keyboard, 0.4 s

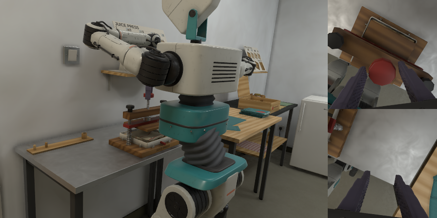R 168 213 1415, 0 100 0, 37 1 93, 50. L -58 199 1202, -1 100 0, 6 0 100, 65. Base. Camera 450, 2 21 98, 100 -7 0

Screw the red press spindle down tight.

L> r1 q38
